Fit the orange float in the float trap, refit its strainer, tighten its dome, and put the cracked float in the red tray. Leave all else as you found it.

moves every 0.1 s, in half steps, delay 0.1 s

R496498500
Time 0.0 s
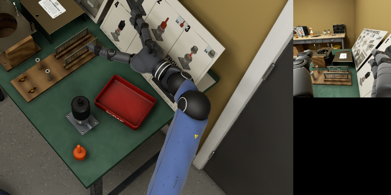C564 R499787438427507568568513572152t500408677i515590678m485590678e524830287

B496500496
B487500484
B474501469
B462502455
B452502443
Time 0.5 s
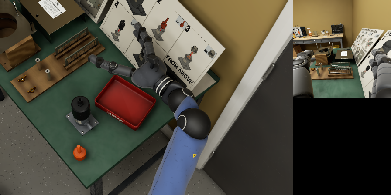C564 R502788423431507572572514568152t500408677i515590678m485590678e519830275

B444503434
R500498502 B440504428
B439504427
B441503430
B446503436
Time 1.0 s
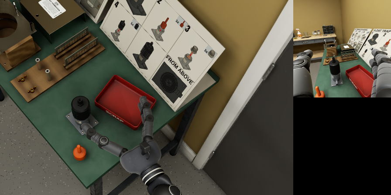C564 R501787357453507588588513546152t500408677i515590678m485590678e475830206

B455502446
B466501459
B479501474
hold
hold
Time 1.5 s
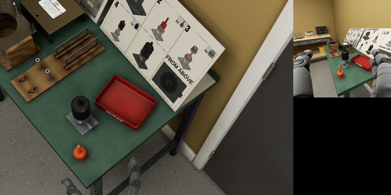C564 R495787326465507594593513534152t500408677i515590678m485590678e449830181

hold
hold
hold
hold
hold
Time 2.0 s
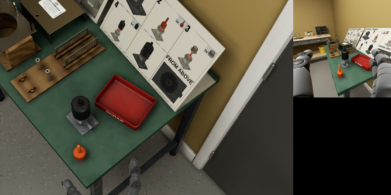C564 R495787326465507594593513534152t500408677i515590678m485590678e449830180

hold
hold
hold
R491494519488500495500t500501500i500499500m500499500
R485492537475500490500t500510500i500490500m500490500
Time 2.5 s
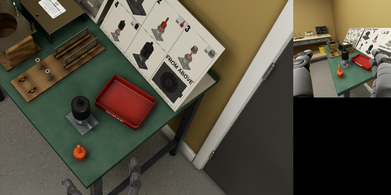C564 R494787328465510593593513534152t500408677i515590678m485590678e451828181

R482490549467500486500t500512500i500488500m500488500
R482490551463500483500t500511499i500489499m500489499
R482490551463500483500t500508499i500490499m500490499
R482488551463500485500t500507500i500489500m500489500
R482490553463500485500t500506500i500488500m500488500
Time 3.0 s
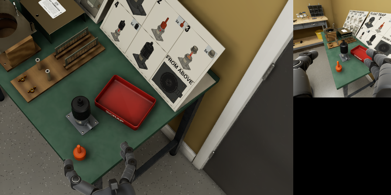C564 R491787341468541585595511530124t500425677i515571678m485571678e465808193

R482490553461500483500t500506500i500488500m500488500
R480490551463498483500t500507500i500488500m500488500
R483490547467498486500t500508500i500488500m500488500e538392557
R483492545469500488500t500509500i500488500m500488500e531382542
R483490543469500488500t500509500i500495500m500495500e527368544
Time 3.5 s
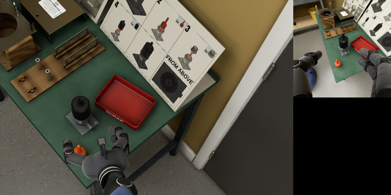C564 R487786353474569568596508528094t500436677i515553678m485553678e476781209

R483490543469500488500t500509500i500495500m500495500e522366554
R485490545469500486500t500509500i500496500m500496500e514364559
R483494545469500486500t500509500e505364567
R483492547469498486500t500501500i500497500m500497500e497358576
R482492549467498486500t500507499i500492499m500492499e487360591
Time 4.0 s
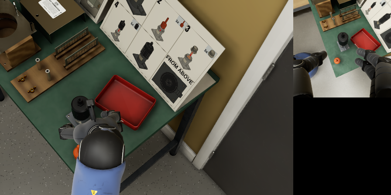C564 R483785363481586548596506527076t500448677i515547678m485547678e479753222

R482492551467500486500t500502500i500498500m500498500e477358605
R480496555465500485500t500511499i500494499m500494499e462356618
R480500557465500485500t500501500i500504500m500504500e449364631
R480506557465498485500e438382640
R480514557467498486500e432404644
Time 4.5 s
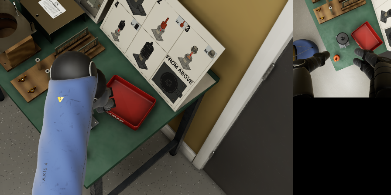C564 R479786378493598516596503527068t500454676i515545677m485545677e467709257

R480522557469500486500e427428645
R483522547477500488500e437454620
R488512525488500493500e465482564
Re491498519
hold
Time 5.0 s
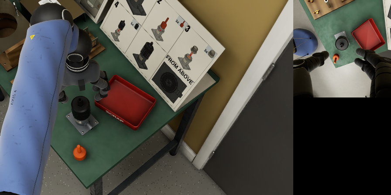C564 R476790387500600500596500527071t500453676i515546678m485546678e455698280

hold
hold
hold
R494498504
R494498504
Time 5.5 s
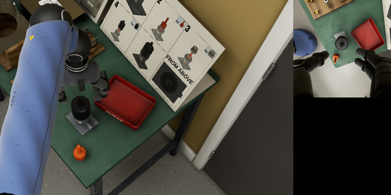C564 R476790387500600500596500527071t500453676i515546678m485546678e455698280

hold
hold
R496500502t500501500i500499500m500499500
R493518508500498500500t500502500i500498500m500498500e497502512
R493542514t500508499i500494500m500494500e491498519
R493568518500496500500t500503500i500498500m500498500e488498523
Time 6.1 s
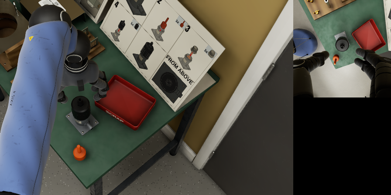C564 R475793388500600500596500528069t500454676i515545678m485545678e454698280

R493584516500496500500t500509499i500493500m500493500e500520522
R495586510500496500500t500497501i500501501m500501501e513538513
R498580504502496500500
R498562500i500503500m500503500
R496546500502498498500
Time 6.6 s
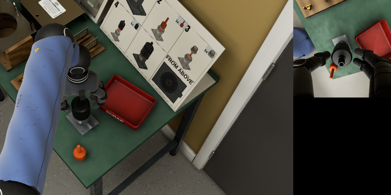C564 R475816390499600500595501531065t500456677i515543678m485543678e456705285

R496522500
hold
hold
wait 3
R498498500
hold
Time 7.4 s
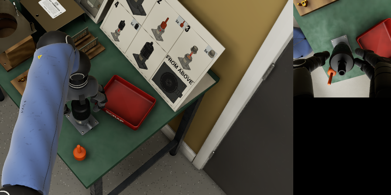C564 R475819390500600500595500532066t500455677i515544678m485544678e457707284

R498498500
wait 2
R498498502500508500500t500509500i500492500m500492500e506518506
R496500502500516500500t500512500i500488500m500488500e524558502
R498500502498514500500t500512500i500488500m500488500e524562500
Rt500500499i500488500m500488500
